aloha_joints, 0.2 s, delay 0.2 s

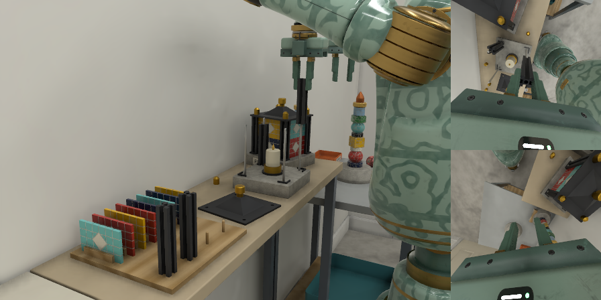R joints 129 76 -105 123 -117 124 -124, 361 -347 273, 1 0 -100, 78 62 1, 34. L joints 120 -2 -95 89 -98 102 -29, 377 -88 269, -1 0 -100, -100 -7 1, 22. Torso joints 353. Base. Camera -83 943 379, 55 -80 -25, -83 -56 0
[2.086, -0.043, -1.666, 1.547, -1.706, 1.779, -0.504, 0.20, 2.253, 1.326, -1.827, 2.152, -2.049, 2.166, -2.169, 0.31, 0.353, 0.000, 0.000, 0.000]

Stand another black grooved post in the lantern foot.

[1.969, -0.043, -1.733, 1.614, -1.783, 1.657, -0.394, 0.00, 2.253, 1.326, -1.827, 2.153, -2.049, 2.167, -2.168, 0.31, 0.353, 0.000, 0.000, 0.000]
